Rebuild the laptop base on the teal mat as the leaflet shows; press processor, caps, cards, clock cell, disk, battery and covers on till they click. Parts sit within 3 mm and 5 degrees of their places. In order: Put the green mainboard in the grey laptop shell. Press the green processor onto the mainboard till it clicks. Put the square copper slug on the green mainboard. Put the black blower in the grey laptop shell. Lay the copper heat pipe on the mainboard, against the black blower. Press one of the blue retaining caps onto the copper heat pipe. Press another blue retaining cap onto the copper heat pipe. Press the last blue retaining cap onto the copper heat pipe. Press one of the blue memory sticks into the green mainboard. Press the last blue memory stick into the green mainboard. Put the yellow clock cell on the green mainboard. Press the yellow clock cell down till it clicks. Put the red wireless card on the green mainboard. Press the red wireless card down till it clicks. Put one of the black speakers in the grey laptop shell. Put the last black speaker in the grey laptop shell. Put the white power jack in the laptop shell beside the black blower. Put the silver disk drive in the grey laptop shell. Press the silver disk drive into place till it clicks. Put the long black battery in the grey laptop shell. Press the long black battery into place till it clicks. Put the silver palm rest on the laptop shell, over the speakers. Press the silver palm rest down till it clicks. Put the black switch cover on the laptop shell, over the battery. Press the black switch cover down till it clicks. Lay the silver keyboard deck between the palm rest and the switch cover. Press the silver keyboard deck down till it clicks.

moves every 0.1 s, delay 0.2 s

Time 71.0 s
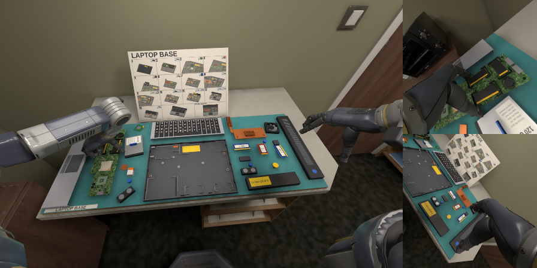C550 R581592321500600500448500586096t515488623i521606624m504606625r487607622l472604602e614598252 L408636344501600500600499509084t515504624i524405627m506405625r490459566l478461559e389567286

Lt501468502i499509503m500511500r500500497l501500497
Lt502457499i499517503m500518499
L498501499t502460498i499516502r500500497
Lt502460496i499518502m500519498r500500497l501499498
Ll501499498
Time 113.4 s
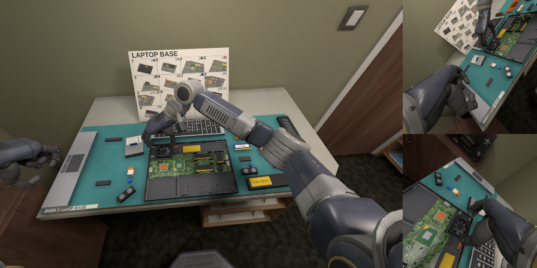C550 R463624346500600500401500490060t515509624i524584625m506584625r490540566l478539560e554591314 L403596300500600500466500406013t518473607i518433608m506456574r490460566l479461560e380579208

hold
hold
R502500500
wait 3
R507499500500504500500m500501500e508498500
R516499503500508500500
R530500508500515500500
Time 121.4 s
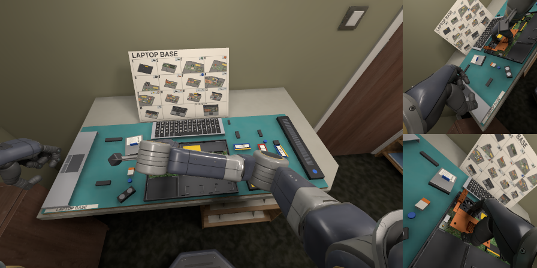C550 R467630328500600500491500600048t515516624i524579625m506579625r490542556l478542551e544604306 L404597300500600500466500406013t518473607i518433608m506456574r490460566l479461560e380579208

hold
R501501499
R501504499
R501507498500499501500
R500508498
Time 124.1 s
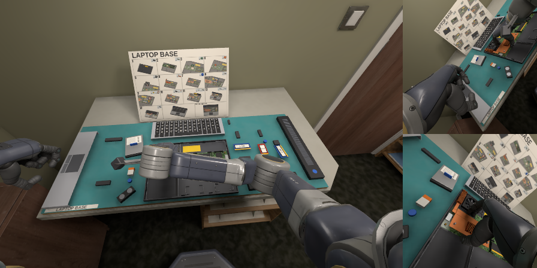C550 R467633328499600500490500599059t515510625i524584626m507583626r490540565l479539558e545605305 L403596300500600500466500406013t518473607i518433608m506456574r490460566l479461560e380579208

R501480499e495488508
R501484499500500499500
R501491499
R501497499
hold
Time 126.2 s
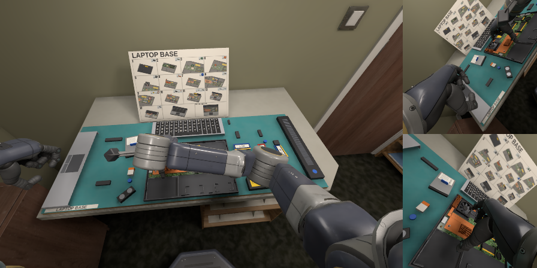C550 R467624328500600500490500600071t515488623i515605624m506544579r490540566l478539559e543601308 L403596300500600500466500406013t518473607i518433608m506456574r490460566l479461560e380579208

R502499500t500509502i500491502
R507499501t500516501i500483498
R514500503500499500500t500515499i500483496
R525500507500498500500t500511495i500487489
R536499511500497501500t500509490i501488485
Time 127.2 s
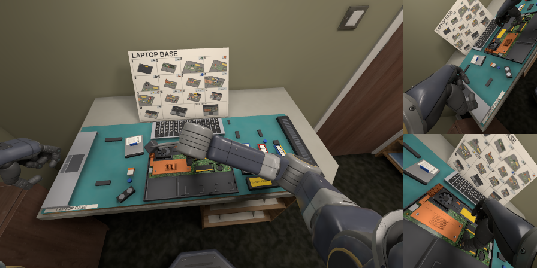C550 R493624336500600500483500599025t516518607i517572608m506544574r490540566l478539559e568606302 L403596300500600500466500406013t518473607i518433608m506456574r490460566l479461560e380579208

R548500514500497500500t501508500i501496500e538504476
R548499514500496500500t500499499i501496498m500500499r500500499e535502474
R548500514500496500500t500496500i500498500m499500500r500500501e532502474
R548500514500496500500t500499500m500500501e528501474
R547500514500497500500t500502501m500500501r500500501e525499475
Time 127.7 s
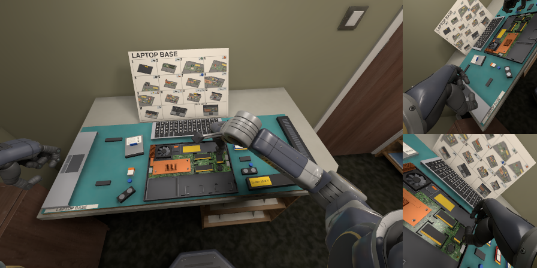C550 R518625345500600500476500597014t517525606i518564607m506544574r490540566l478539559e589608289 L403597300500600500466500406013t518473607i518433608m506456574r490460566l479461560e380579208

R547499515501497500500t500504500
R548500515501496500500t500504499i501495498m500500499r500500499
R548500514500496500500t501510496i502489495m500500497r500500497l500500498
R547500514500497500500t500502499i500498499m500500499r500500499l501500500
R547500514500497500500t500499501i499504502m500500501r500500501e514492488
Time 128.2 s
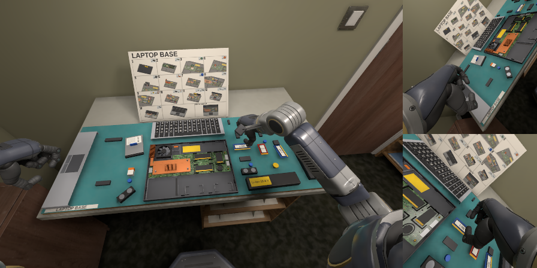C550 R544625353500600500469500595006t517531605i518560606m506543573r490540566l478539559e600607276 L403597300500600500466500406013t518473607i518433608m506456574r490460566l479461560e380579208

R545503514500496499500l500500501e513491490
R536513511e506499489
R525524507500498500500
R512524503
R503516500
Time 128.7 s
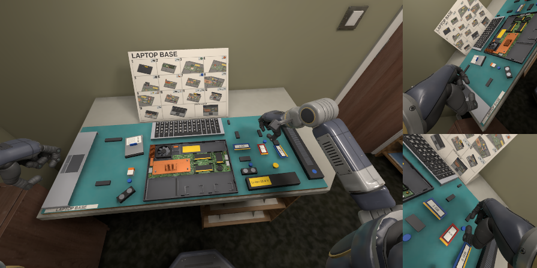C550 R565631360500600500464500593009t517530606i518564608m506543574r490540566l478539559e604606269 L403596300500600500466500406013t518473607i518433608m506456574r490460566l479461560e379579208

R500507499
R500502499
hold
hold
hold
hold
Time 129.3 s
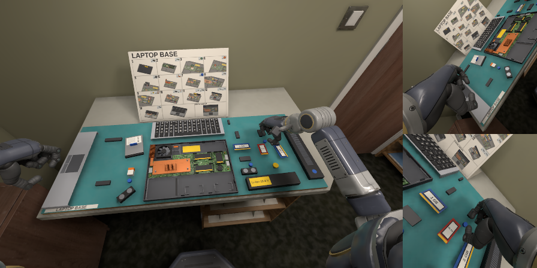C550 R565635360500600500464500593009t517530606i518564608m506543574r490540566l478539559e603608268 L403597300500600500466500406013t518473607i518433608m506456574r490460566l479461560e379579208

hold
R499499499
hold
R500499499
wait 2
R501502499
R500506499
R500510498
R501511498
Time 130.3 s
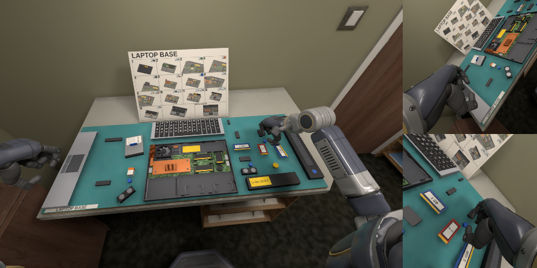C550 R565636360500600500464500593009t517530606i518564608m506543574r490540566l478539559e602609268 L403597300500600500466500406013t518473607i518433608m506456574r490460566l479461560e379579208

R501508499
R500505500
R500502500501500500500
R500500499
hold
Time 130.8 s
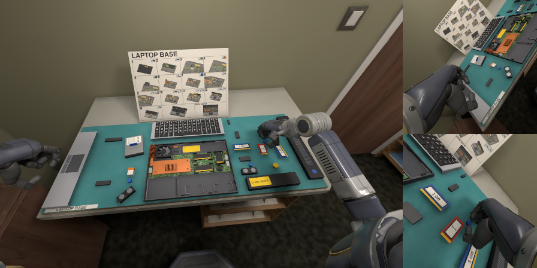C550 R565640360500600500464500593009t517530606i518564608m506543574r490540566l478539559e601611266 L403597300500600500466500406013t518473607i518433608m506456574r490460566l479461560e379579208

hold
Rt500504500i500496500
Rt500505500i501495500
Ri501495500
Ri501495500
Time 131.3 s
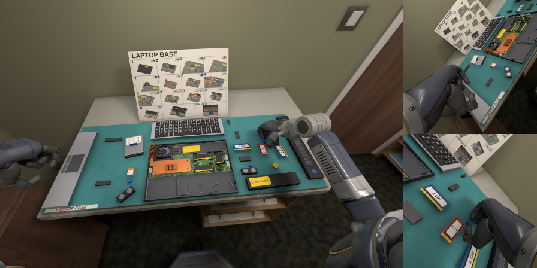C550 R565640360500600500464500593005t517532606i518562608m506543574r490540566l478539559e601611266 L403597300500600500466500406013t518473607i518433608m506456574r490460566l479461560e379579208

Ri500495500
Rt500497500i500499499
Rt500500499i500498498m500500499r500500499
Rt501503498i501496497m500500497r500500497l501500497
Rt501506497i501493497
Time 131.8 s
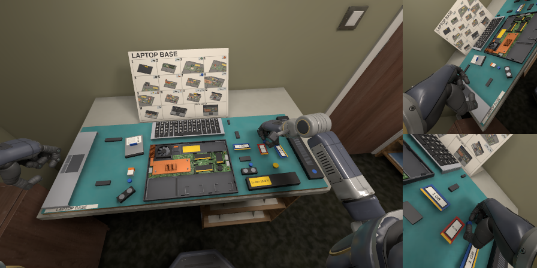C550 R565640360500600500464500593003t517533606i518558607m506543574r490540566l478539559e601611266 L403597300500600500466500406013t518473607i518433608m506456574r490460566l479461560e379579208

Rm500500497r500500497
Rm500500497r500500497l501500498
Rm500500497r500500497l501500498
Rm500500497r500500497l500500498
R500499499m500500497r500500497l500500498
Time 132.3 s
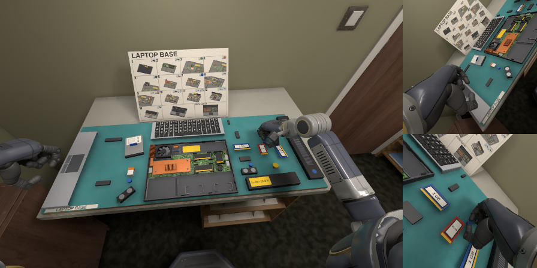C550 R565640360500600500464500593002t518534606i518558608m506544569r490540562l479540555e601611266 L403597300500600500466500406013t518473607i518433608m506456574r490460566l479461560e379579208

R500495499
R500488499m500500497r500501497l500501498
R496477498e508489508
R489470495
R472477489m500501498r499501499l500501499
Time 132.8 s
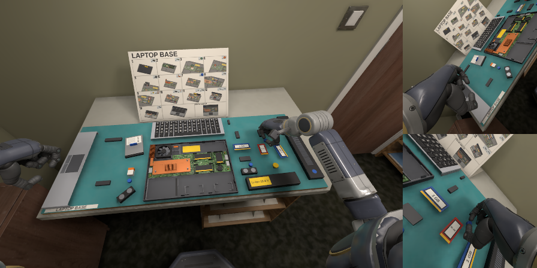C550 R564635360500600501464499593002t518534606i518558608m506544565r490540558l479540552e603609267 L403596300500600500466500406013t518473607i518433608m506456574r490460566l479461560e379579208

R455488484
R447496481e489505513
R445499480m500501499r500502499l500501499e487505515
R445499480e484505519
R446499480e481504522
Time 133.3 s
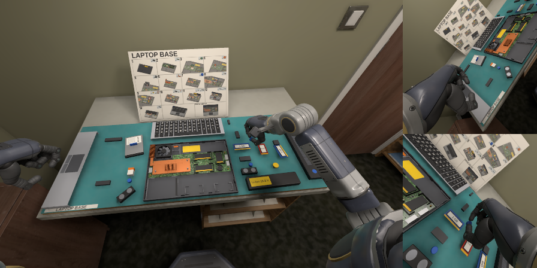C550 R541628352500600501464499593003t518534606i518558608m506545563r490541557l478542551e599609274 L403596300500600500466500406013t518473607i518433608m506456574r490460566l479461560e380579208

R446500480e478503524
R446500480e474502526
R446500480e471501528
R446500480e467499529
R446499481e463497529
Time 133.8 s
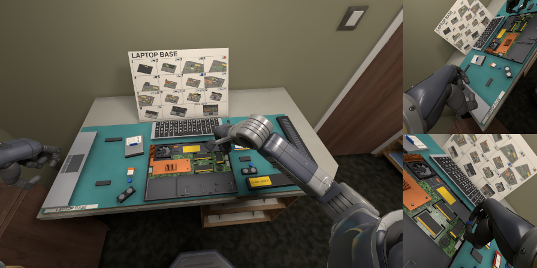C550 R511628341500600500464500593003t518534606i518558608m506545562r490543556l478542551e586611288 L403596300500600500466500406013t518473607i518433608m506456574r490460566l479461560e380579208

R446499481e459495527
R447500480e456494525
R447500480e454493522
R447499480e451492518
R448500481e451491513
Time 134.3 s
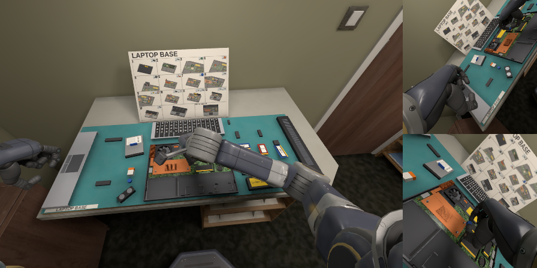C550 R482628331500600500464500593003t518534606i518558608m506545562r490543556l478542551e564608302 L403596300500600500466500406013t518473607i518433608m506456574r490460566l479461560e380579208

R455502483t499505498e458492508
R465505486e467494503
R480508491 L502499499
R492510496
hold
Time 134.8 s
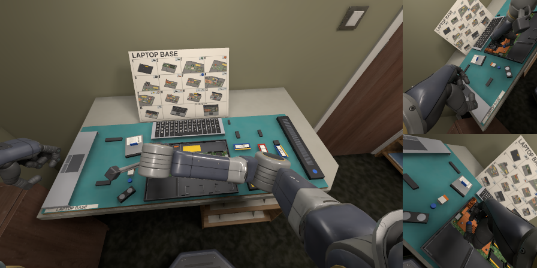C550 R460631323501600501464500593003t517533607i518557608m506545562r490543556l478542551e544604306 L404597300500600500466500406013t518473607i518433608m506456574r490460566l479461560e380579208

R501501499
hold
hold
R501501500
R501503501
R501505501
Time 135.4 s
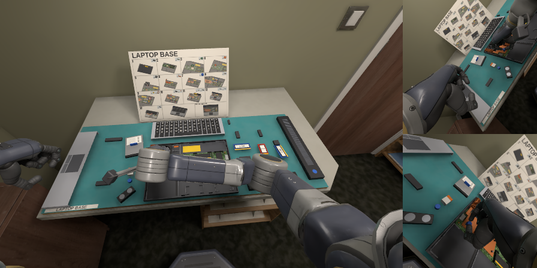C550 R459633323500600500464500593003t517533607i518557608m506545562r490543556l478542551e544605305 L403596300500600500466500406013t518473607i518433608m506456574r490460566l479461560e380579208

R501506500
R501505499
R501503499
hold
hold
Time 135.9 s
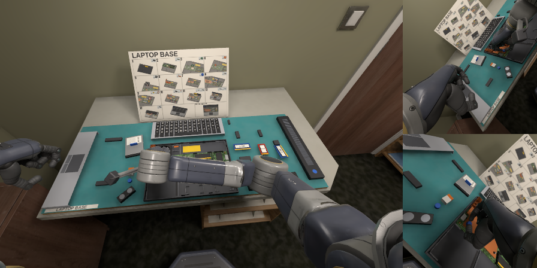C550 R459635324500600501464500593003t517533607i518557608m506545562r490543556l478542551e545606304 L403596300500600500466500406013t518473607i518433608m506456574r490460566l479461560e380579208

R501502498
R501504498
R501505499
R501506499
R501507498
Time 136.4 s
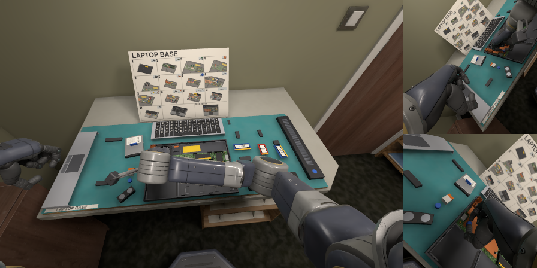C550 R459636324500600501464499593003t517533606i518558608m506545562r490543556l478542551e545607304 L403596300500600500466500406013t518473607i518433608m506456574r490460566l479461560e380579208

R501507498
R501507499499500500500
hold
hold
R501503499t501502499i501496498 Lt500498499i500501499
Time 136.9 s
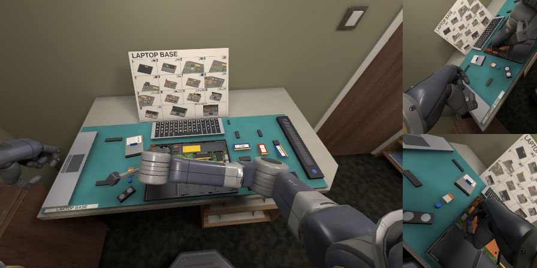C549 R459636324499600500464499593003t517534606i518558608m506545562r490543556l478542551e545607304 L403597301500600500466500406013t518473607i518433608m506456574r490460566l479461560e380579209

R501500499t500500501i500499500 Lt500496498i500504498m500500498r500500498l500500499
Rt500498500i500501500 Lt500499500i500501500m500500501r501500500l500501500
R501499498t500497501i500503500 L502499499500501500500t500498499i500502499m500500499r500500499l500500499
R501493498 L507503501500503500500t500496499i500504499m500500497r500500497l501500497e500509508
R502483499t500499500 L513508504500506500500t500501500i500501500m500500501r500500501l501500500e500518515
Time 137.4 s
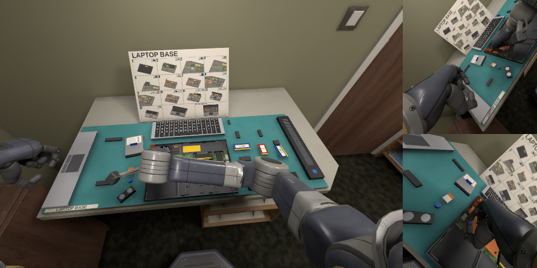C550 R459636323500600500464500593005t517532606i518559608m506545562r490543556l478542551e545607304 L404597300500600500466500406009t518470606i518435607m506457574r490460565l479461559e380579208

R507470500i499502500m500499505r500498503l500499501 L523517509500511500500t500499500i500502500m499500500r500499500l501500500e500520520
R516462499m500499506r500498506l501497503 L532526514500516501500t500503501i500498501m500500502r500500502l500500502e499517524
R534468498500499500500t501500500m500500506r500499504l501498506 L539531517500519501500i500498501m500500501r500500501e499516528
R551478496500498500500m500500506r500500503l500499504 L542533517500521500500e500516531
R559484496500498500500m500500505r500500502l500500502e546506493 L544533518500522500500e501516534
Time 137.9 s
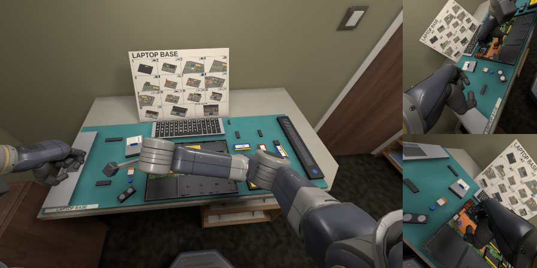C550 R467622323499600500463500593007t517531606i518563608m506544568r490541561l479540554e549603307 L417608307500600500445500417009t518470606i518436607m506457573r490460565l479461559e380588220

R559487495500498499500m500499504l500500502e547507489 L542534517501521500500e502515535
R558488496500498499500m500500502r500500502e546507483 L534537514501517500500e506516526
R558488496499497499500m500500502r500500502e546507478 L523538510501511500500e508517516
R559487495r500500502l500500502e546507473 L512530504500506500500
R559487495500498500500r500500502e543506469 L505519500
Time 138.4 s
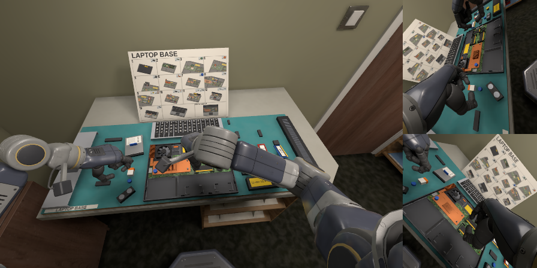C550 R498614321499600500459499591007t517531606i518563608m507544573r490541563l478540557e574607299 L436628315500600500420500440010t518471606i518435608m506457574r490460566l479461559e381597235

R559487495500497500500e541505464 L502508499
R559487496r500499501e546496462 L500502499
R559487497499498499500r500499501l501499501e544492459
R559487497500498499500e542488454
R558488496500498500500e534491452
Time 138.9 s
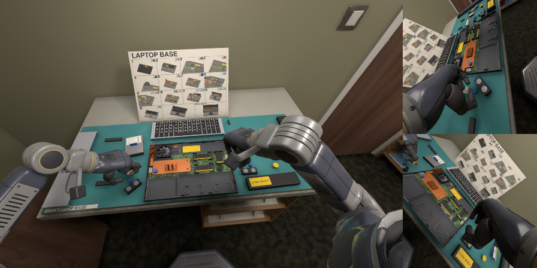C550 R530607319500600500456500590007t517531606i518563608m507544574r490540566l478539559e597608279 L437633316500600500419500441010t518471606i518435608m506457574r490460566l479461559e383599235

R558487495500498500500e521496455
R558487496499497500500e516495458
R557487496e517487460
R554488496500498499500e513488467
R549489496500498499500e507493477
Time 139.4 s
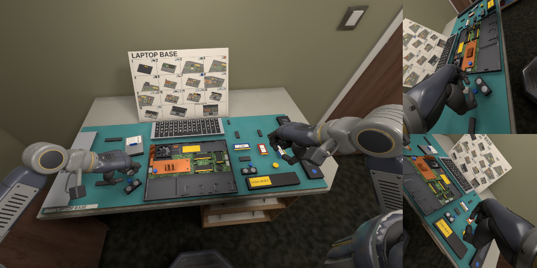C550 R561600318499600500452500588007t517531606i518563608m507544574r490540566l479539560e610603254 L437633316500600500419500441010t518471606i518435608m506457574r490460566l479461559e382599235

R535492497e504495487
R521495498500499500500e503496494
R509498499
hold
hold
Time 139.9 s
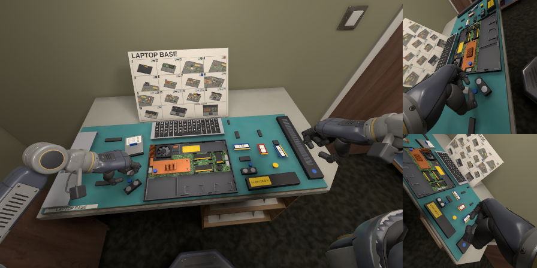C550 R578596317499600500450499586007t517531606i518563608m507544574r490540566l479539560e612601246 L436633316500600499419500441010t518471606i518435608m506457574r490460566l479461559e382599235

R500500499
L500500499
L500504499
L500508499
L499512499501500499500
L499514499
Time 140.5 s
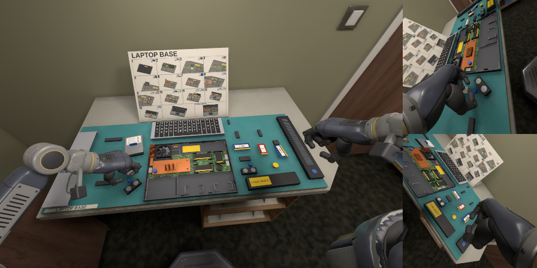C550 R578597317500600500450500586007t517531606i518563608m507544574r490540566l479539560e613601246 L437635316500600499419499441010t518471606i518435608m506457574r490460566l479461559e383600235

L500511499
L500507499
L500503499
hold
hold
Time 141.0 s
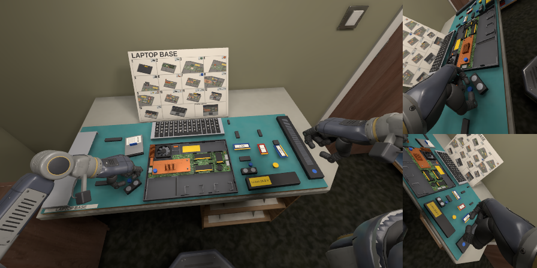C550 R578597317500600500450500586007t517531606i518563608m507544574r490540566l479539560e613601246 L436640316501600500419501441010t518471606i518435608m506457574r490460566l479461559e385602233

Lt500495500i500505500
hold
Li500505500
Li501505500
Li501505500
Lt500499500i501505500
